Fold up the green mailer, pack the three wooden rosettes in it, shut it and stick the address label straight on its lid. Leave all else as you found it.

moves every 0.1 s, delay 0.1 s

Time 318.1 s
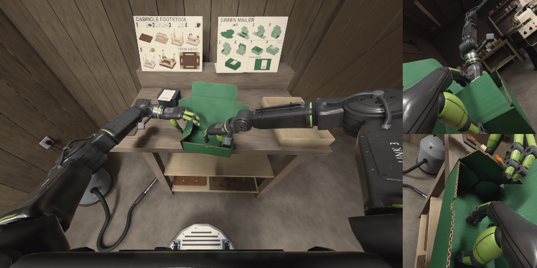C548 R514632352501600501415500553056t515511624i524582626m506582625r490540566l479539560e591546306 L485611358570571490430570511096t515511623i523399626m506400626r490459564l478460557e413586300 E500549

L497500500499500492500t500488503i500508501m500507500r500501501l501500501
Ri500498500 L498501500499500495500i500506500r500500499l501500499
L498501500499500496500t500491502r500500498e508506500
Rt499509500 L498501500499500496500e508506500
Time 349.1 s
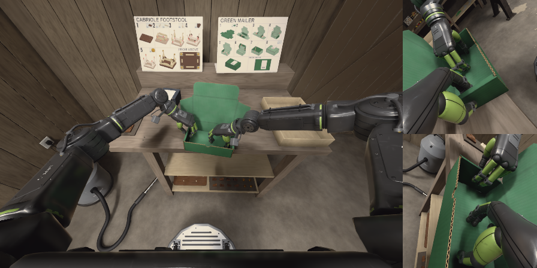C548 R520633351501600501415500553056t514511624i524583625m506582625r490540566l479539560e596546304 L482626361504600500401504515003t516459621i523442624m507441623r490457556l478459551e417576306 E500549

Rt502504501 Lt501491497i499504499m500504499
Lt500501500i500499500m500499500
Lt500501500i500498500m500498500
Ri500499500
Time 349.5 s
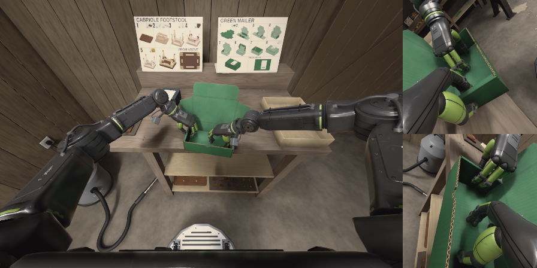C548 R520632351501600501415500553056t514512624i524583625m506582625r490540566l479539560e595546304 L482627361504600501401504516008t515464622i523441624m507440623r490457554l478459551e417576306 E500549

Li500499500m500500501
Rt503503500 L499511498i500501500m500502500
Lt500496498i500501500r500501502
Rt503503501 L499512498t500495498r500501503
hold
Lt500494498
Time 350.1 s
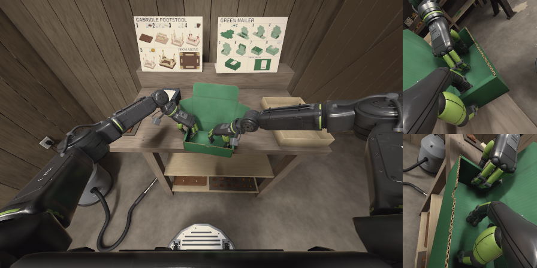C548 R520632351501600501415500552056t515512625i524583625m506582625r490540566l479539560e595546304 L482627361505600502401504516009t515465622i523441624m507441623r490457554l478459551e417577306 E500549

Rt502502500 Lt500493498r500500504
hold
Ri499499500 Lt500492497
hold
L499511498t500501499i500493501m500493501r500501505l500501501
Rt503502500i500499500 L500507498t500506501i501491501m500491502r499502509l500501504
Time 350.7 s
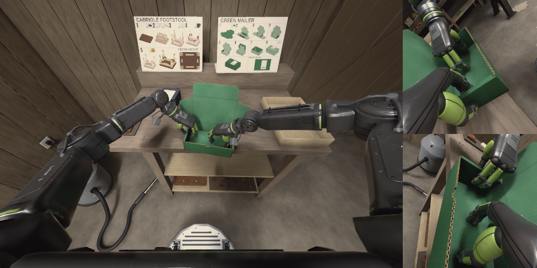C548 R520632351501600501415500552056t515511624i523582625m506582625r490540566l479539560e595546304 L482627361504600502401504516010t515464622i523439624m507440623r490457555l478459552e417577306 E500549

L500503498497500503500t500509502i501491501m500491502r500504510l500501503e503495503
L500498499t500510502r499501512l501502503
L500495499499500502500t500507502m500497501r499499511l501502503
L502492498499500502500t500504501i500499500r499498510
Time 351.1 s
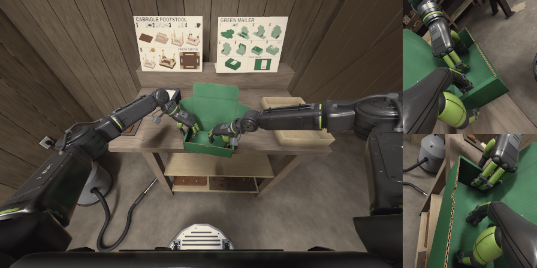C548 R520632351501600501415500552056t515511624i524582625m506582625r490540566l479539560e595546303 L482626360502600501401502516029t515475624i524431625m507431625r490460568l479461556e416574306 E500549

Rm500501500 L502490498499500502500
L501492499r501500499l500500501
Rt502504501i499500500 Lr501501494l500500501
Lr501501494
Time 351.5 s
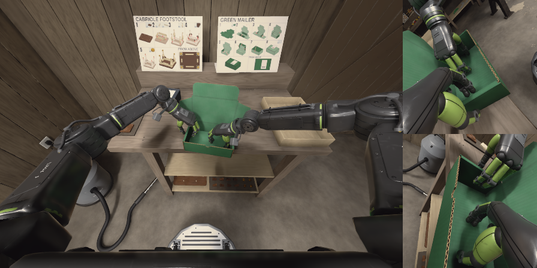C548 R520632351501600501415500552056t515511624i524582625m506582625r490540566l479539560e595546303 L483623360500600500401500516031t515476624i524430625m507430625r490459570l478462558e417573306 E500549

Ll500499501
Lr500500498
hold
R502498498 L500488496t500502500i500498500m499498500
R502480498 L500468490l501500501
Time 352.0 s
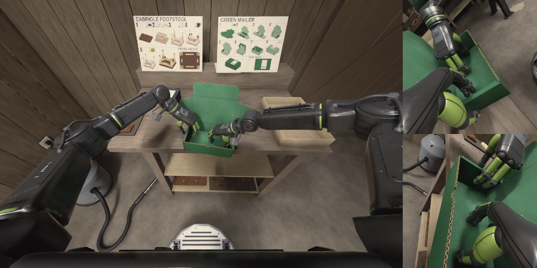C548 R520632350502600500415501552056t515512625i523582625m506583625r490540566l479539560e596546303 L483623360500600500401500516032t515476624i524430625m507430625r490460566l478461559e416572306 E500549

R499460496t500500499e507479493 L499463486501496499500t500496500i500501500m500502500l501500500
R497452490t498498499i501500500 L498475483502490497500t501490499i499505500m500506499r500500498l500500499
R498458486501502500500t498510499i501488500m500488500 L497488483502486495500t500496499i500501500m500502499r499500500l500501500
R500469484502504502500t499511500 L498496484501485494500t500502500i500500501m500499500r500500501l500500501
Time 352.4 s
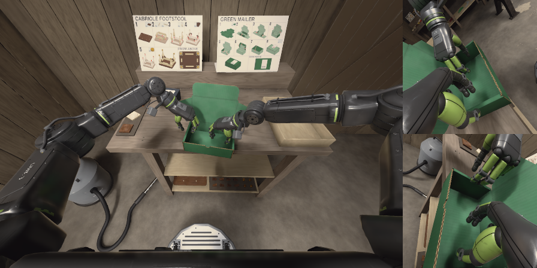C548 R520617348501600501415500553054t516513624i524582625m506582625r490540566l479539560e600536298 L482611354503600502400503506024t515471624i523432625m506432625r490460565l479461559e405570301 E500549

R503482484503508503500t500506500i500493500m500492500 L499499486502484493500i500499500r500500501e475503483
R505493483504511504500t501510498i499496499m500496499r500500499l500500499e517506487 L500499486502483493500
R506498481505513506500t500502500i500498500m500498500r500500501l500501500 L500498486502483493500
R506499481506513506500t501510498i499494499m500494499r500500499l500500499 L500499485502484494500
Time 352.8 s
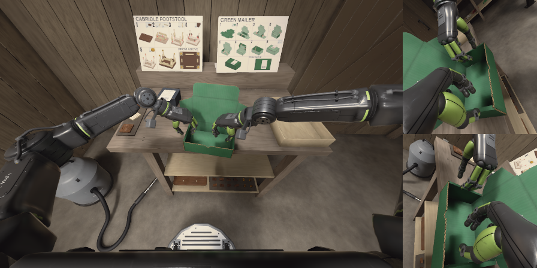C548 R522610341496600507423493564030t516526623i524570625m506571625r490540565l479539559e608537291 L482610348512599507403513481029t515475624i523431625m506430625r490460566l479461560e395571293 E500549

R506498482506513506500t499497501i500500501m500499501r500500501l500500501 L500498485502484494500
R506499482506514506500t500508498i499496499m500496499r500500499l500500499 L500498485502484493500
R505499482506514506500t499495501i500502500m500502500r500500501l500500501 L500499485502483493500
R505499482506513506500m500502500 L500499485502483494500
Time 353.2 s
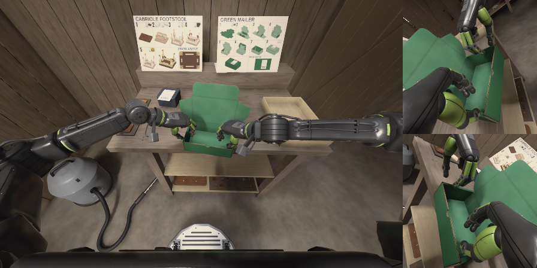C548 R524609334490598518439480577022t515530623i523567625m506567624r490540566l478539559e615548285 L483609342519597514412523459030t515475624i523431625m506430625r490460566l479461560e387572286 E500549

R506499482506513505500i501503501 L500498485502484494500
R506499482506514505500 L500498485502484493500
R503506480505511504500 L499505482502486494500
R498519477503506503500e497521501 L497516477501490496500
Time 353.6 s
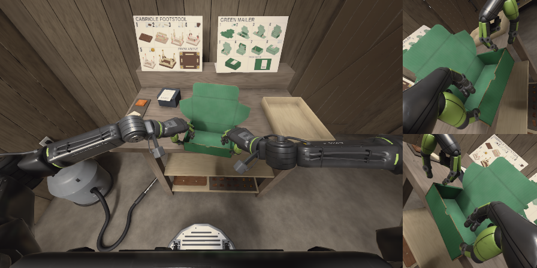C548 R526609327487595529458468585030t515525624i524570625m506569625r490540566l478539560e618557281 L483609336524595522427532440030t515475624i523431625m506430625r490460566l479461560e384578279 E500549

R497531480e494523502 L497529480500494498500
R498540490e494524502 L498541490
R501535504 L500538501
R503517515500499500500 L503520512500499500500
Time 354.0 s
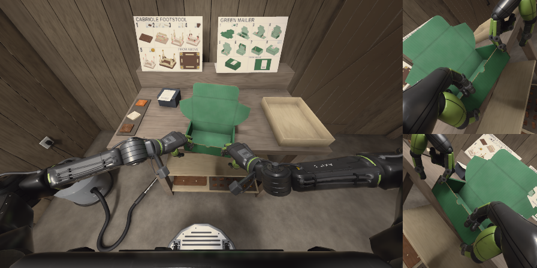C548 R526624321486594531462466586030t515525624i524570625m506569625r490540566l478539560e616566282 L482623330524594524433534434030t515475624i523431625m506430625r490460566l479461560e384587273 E500549

R506504524501497500500 L505505520501497500500
R508499530500495500500 L507499525501495500500
R509499534500494500500 L508498529500492500500e518505519
R510498539500493500500 L509498533500491500500
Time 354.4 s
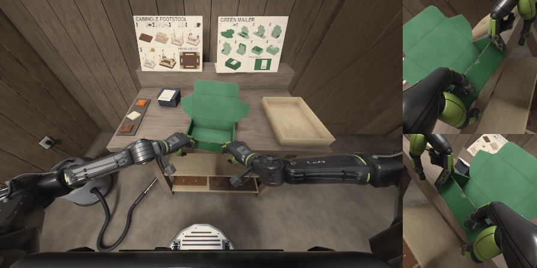C548 R528626333484594530457466584030t515525624i524570625m506569625r490540566l478539560e617562282 L485626340523594525437534431030t515475624i523431625m506430625r490460566l479461560e390590279 E500549

R509498541500493500500e496486508 L508498535500492500500
R507498542501494500500e492486513 L505498536
R505498542501496500500 L502498536
R502498542 L501499536
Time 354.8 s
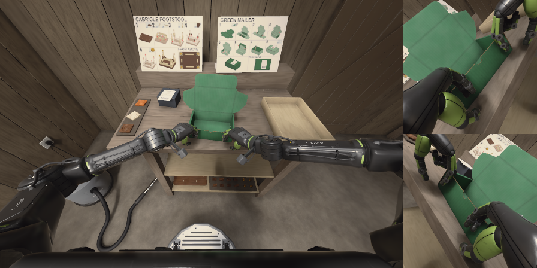C548 R532627351482594529449466579030t515525624i524570625m506569625r490540566l478539560e614557286 L487626356521594527443534425030t515475624i523431625m506430625r490460566l479461560e398590287 E500549

R501498538500500500500 L501498532501499500500
R501498532 L500498526
R500491517 L500491513
R499477498 L499478496
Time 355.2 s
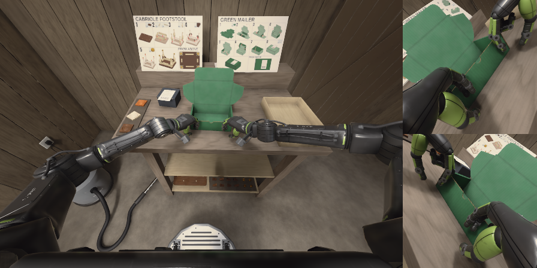C548 R532626366481594528449466579030t515525624i524570625m506569625r490540566l478539560e608554292 L488626369520594527444534425030t515475624i523431625m506430625r490460566l479461560e402587292 E500549

R499464487 L499464486
R500455488e503461494 L499454488
R500461494 L500461494
R499481498 L500481498
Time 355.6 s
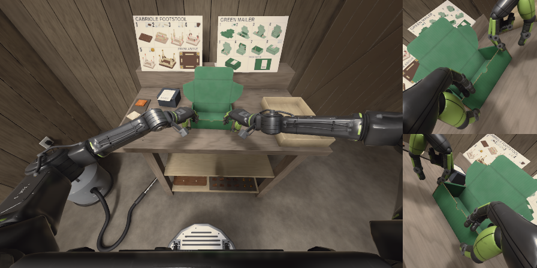C548 R532610364481594529449465578030t515525624i524570625m506569625r490540566l478539560e610540290 L488610365520594528444535425030t515475624i523431625m506430625r490460566l479461560e399581294 E500549

hold
hold
hold
hold
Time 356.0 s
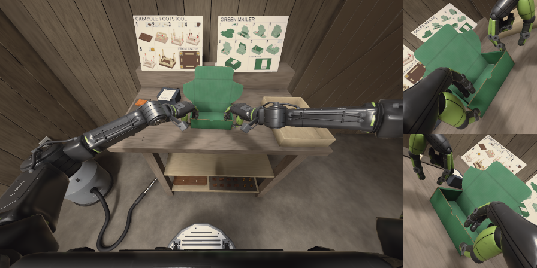C548 R532608363481594529449466579030t515525624i524570625m506569625r490540566l478539560e610539289 L488607365520594528444534425030t515475624i523431625m506430625r490460566l479461560e399580294 E500549

hold
R499497498 L498499498
L498499498
hold
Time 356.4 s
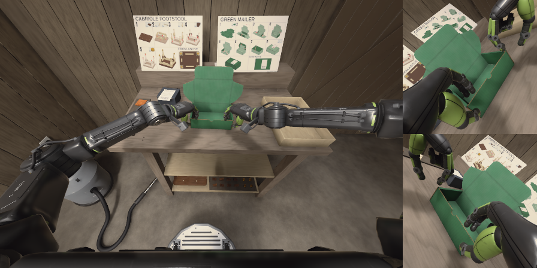C548 R532607363481594529449466579030t515525624i524570625m506569625r490540566l478539560e610539289 L487607365520594528444534425030t515475624i523431625m506430625r490460566l479461560e399580293 E500549

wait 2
Lt500504501i500494501m500498500r500500501
Lt500515502i500483502m500489502r500502512l501501504
Lt500528501i499471501m499476502r499492537l501500525
Lt500531498i498472498m498469500r496459553l497476545
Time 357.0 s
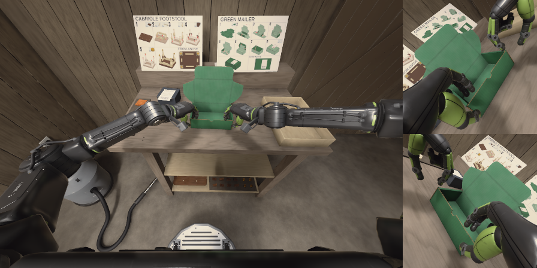C548 R532607363481594529449466579030t515525624i524570625m506569625r490540566l478539560e610539289 L487607365520594528444534425049t515485626i523419627m506423627r490462574l479462563e399580293 E500549

Lt500522497i498482497m498476499r498433539l492442538
Lm499487498l492438515
Lt500504499r500475500l496463498
Lr500491498l500487495
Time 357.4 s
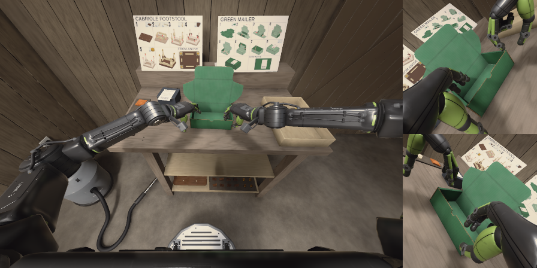C548 R532607363481594529449466579030t515525624i524570625m506569625r490540566l478539560e610539289 L487607365520594528444534425096t515511623i521395624m504395626r487398623l472404606e399580293 E500549

Li500499500l501495497
Rt500496501i500505501m500502501
Rt500485502i499517502m500511502r500498511l501499504 Lr500499500l500497499
Rt500473501i498527501m499524502r498508537l501500525
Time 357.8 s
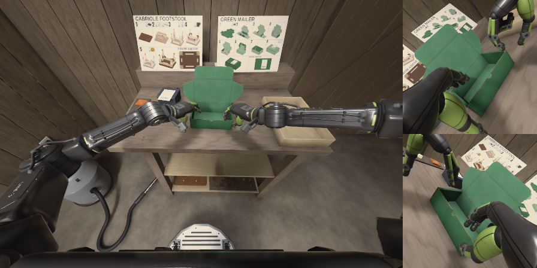C548 R532607363481594529449466579035t515522625i524573626m506571625r490540567l478539560e610539289 L487607365520594528444534425096t515512623i521395624m504394625r487393621l472396602e399580293 E500549

Rt500470498i497526498m498530500r497540553l497524545
Rt501478496i498519496m498524498r497566540l492558538
Rt501488497m499514498r498550518l492562515
Rt500495499r501524501l496537498
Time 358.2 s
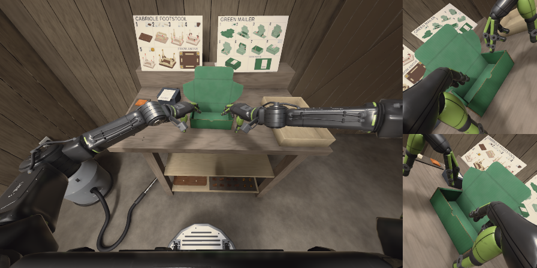C548 R532607363481594529449466579096t515491623i521601626m504603626r487589624l473578609e610539289 L487607365520594528444534425096t515512623i521395625m504394625r487393621l472395602e399580293 E500549

Rr501511498l500513495
Rl501505497
hold
Re503508499
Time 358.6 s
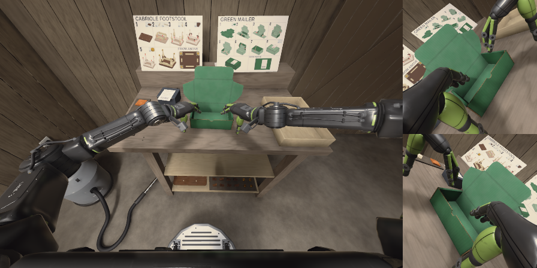C548 R532607363481594529449466579096t515487623i521604625m504606625r488606622l473601604e610539289 L487607365520594528444534425096t515512623i521395625m504394625r487393621l472395602e399580293 E500549

Re506517497
Re505520497
Re505521497 Le499497501
Re505523497
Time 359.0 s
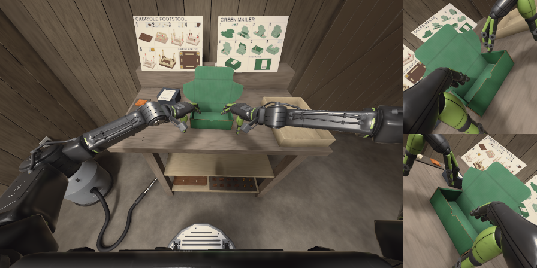C548 R532607363481594529449466579096t515487623i521604625m504606625r488606622l473601604e613546288 L487607365520594528444534425096t515512623i521395625m504394625r487393621l472395602e399579294 E500549

Re504523496 Le501497501
Re503522496
R500499500e502523496
Re501524496
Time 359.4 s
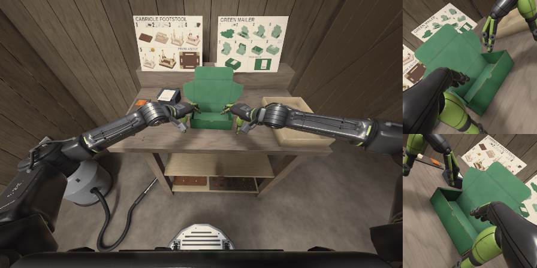C548 R532608363481594528449466579096t515487623i521604625m504606625r488606622l473601604e614557286 L487608365520594528444534425096t515512623i521395625m504394625r487393621l472395602e399579294 E500549

Re500523496
Re499523496
Re497525496
Re496526496
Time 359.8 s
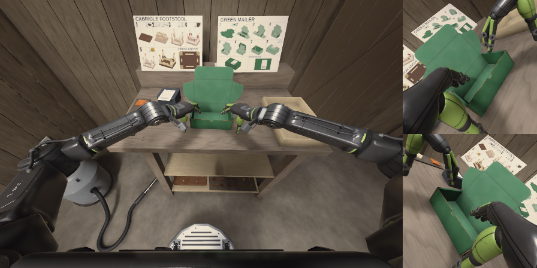C548 R532608363481594528448466579096t515487623i521604625m504606625r488606622l473601604e614567284 L487608365520594528444534425096t515512623i521395625m504394625r487393621l472395602e399579294 E500549

Re495526496
Re493527496
Re492527495
Re490528495
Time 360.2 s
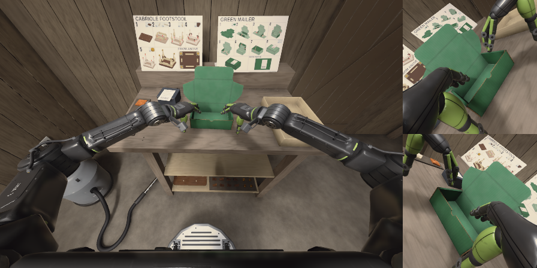C548 R532608363481594528448466579096t515487623i521604625m504606625r488606622l473601604e611579281 L487608365520594528444534425096t515512623i521395625m504394625r487393621l472395602e399579294 E500549

Re488528496
R501499499500501501500t500506502i500495501m500494500r500494500l499494503e489526495 L496499499t500495502i500505501m500506500r500506500l500504502
R511496497495502505500t500512502i500488501m500488500r500488500l500489505e499512492 L477498502498497501500t500488502i500511501m500512500r500513500l500509505
R521494494490502510500t500511501m500488500r500489500l500489504 L457498505495494502500t500488501
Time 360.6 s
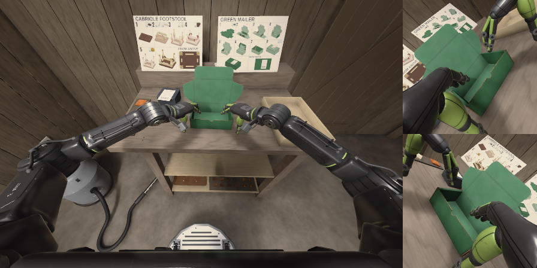C548 R533607363480594527450466579096t515490624i521599626m504603625r488603622l473597606e608588279 L486608365520594527444534424096t515510624i521400626m504398625r487397621l472398603e396578292 E500549

R526492494489503512500t500511500i500494499m500488500r500489500l500488502 L448498506495492502500t500489502i500503500m500501500r500504500l500504502
R526493493488503512500t500509500i500493499m500488500r500489500l500488500 L447499506495492502500t500501500i500499499m500502500r500502500l500502501
R525493493488503512500t500511500i500491499m500488500r500489500 L447499506494492502500t500504499i500501500
R526493494488503512500t500511500i500490500m500488500r500489500l500498499 L447499506494492502500t500505498i500502499
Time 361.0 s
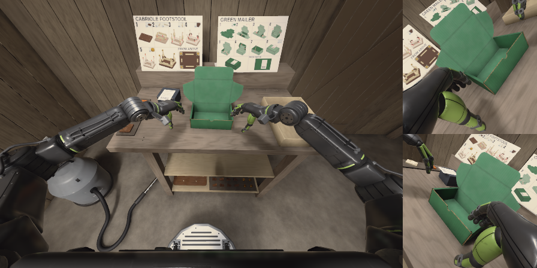C548 R543605360464593512459473587067t515505625i521588626m504586625r488587622l473580609e615584273 L463608368514597522452526416080t515500626i521406626m504405625r487405621l472405607e387573285 E500549

R526493494488503512500t500509500i500488500m500489500r500488500l500497500 L448499506495492502500t500499499
R526493494488503513500t500510500i500494500m500495500r500495500 L448499506495492502500
R526494493488503513500t500503500i500495500m500496500r500495500 L448499506495493503500t500489501i500505501m500504500e489488490
R526494493488503512500t500503500i500497500 L448499506495493503500t501475501i499513501m500508500
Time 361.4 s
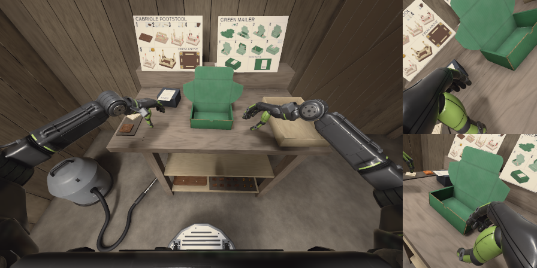C548 R554602357447585498467482593043t515517625i521576625m504575625r488576622l473576609e619581268 L440608371509598515462517409079t515501625i521407625m504406625r487406621l472405607e381569280 E500549

R525494493488503512500t500503500 L447499506495492502500t500501500i500498500m499499500
R525494493488503512500t501514498i500493499m500496499 L448499506495492502500
R525494493488503512500t500505499i500497499m500499499 L448499506495492503500
R524495493489503512500t500499500i500501500m500501500 L448499506494492503500t500505499m500499500
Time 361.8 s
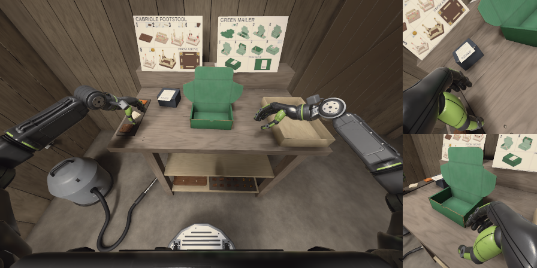C548 R565599354432572486474494596031t515525624i521570625m504571625r488573622l473576609e621580265 L417608374504600508473509404075t515497625i521408626m504407625r487406621l472405607e378566277 E500549

R515496496493501507500 L448499506494492502500
R505498498498500502500 L452499506495493502500
L470499503498496502500
R499499499500500500500t500499500 L490499500500498501500
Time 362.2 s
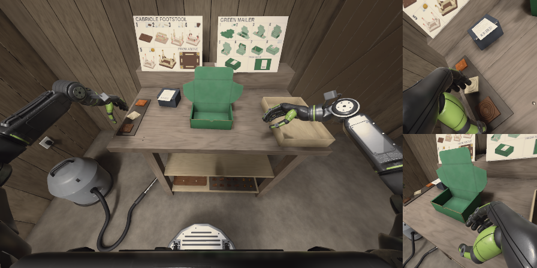C548 R570598353426564482476500597036t515522624i521573625m504573625r488573622l473576609e621580264 L395608376501600500483500401078t515499625i521407625m504407625r487406621l472405607e378564278 E500549

hold
hold
hold
hold
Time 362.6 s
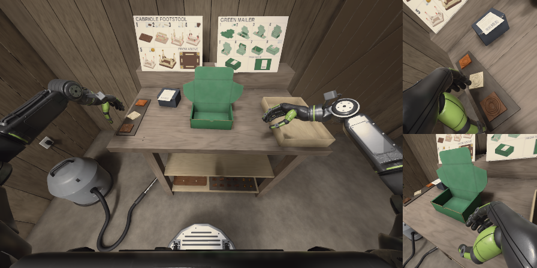C548 R570598353426564482476500597037t515521624i521573625m504573625r488573622l473576609e621580264 L394608376500600500484500401078t515499625i521407625m504407625r487406621l472405607e378564278 E500549

R500500499 L500499500
L501499500
hold
R500499500
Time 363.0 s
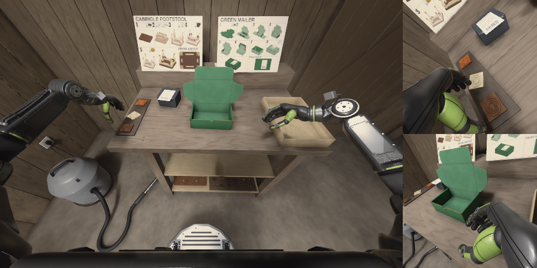C548 R570598353426564482476500597037t515521624i521573625m504573625r488573622l473576609e621580264 L395608377500600500484500401078t515499625i521407625m504407625r487406621l472405607e379565278 E500549

L500499499
R500499499
B502500500
B510500499
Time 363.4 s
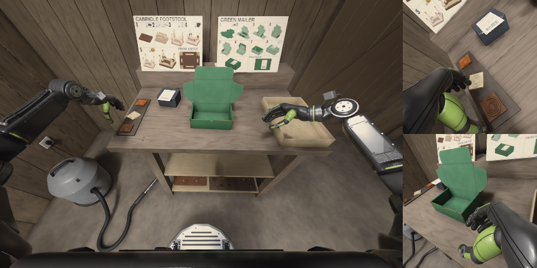C548 R570598353426564482476500597037t515521624i521573625m504573625r488573622l473576609e621580265 L395608377500600501484501401078t515499625i521407625m504407625r487406621l472405607e379565278 E500549

B520500498
B530500497
B539500496
B546500495
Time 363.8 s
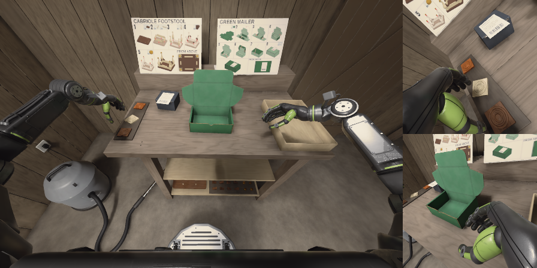C548 R570598354426564482476500597037t515521624i521573625m504573625r488573622l473576609e621580266 L395608377500600501484501401078t515499625i521407625m504407625r487406621l472405607e379565280 E500549

B550500495
B551500495
B551500495
B549500495
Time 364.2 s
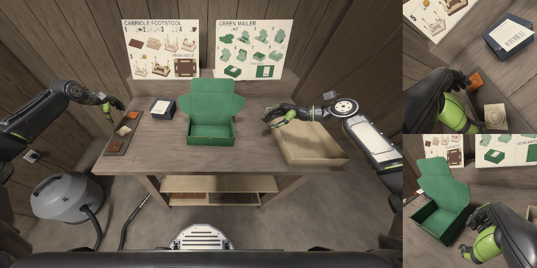C548 R570598353426564482476500597037t515521624i521573625m504573625r488573622l473576609e621580264 L395608377500600500484500401078t515499625i521407625m504407625r487406621l472405607e379565278 E500549

B545501496
B538501496
B530500497
B520500498
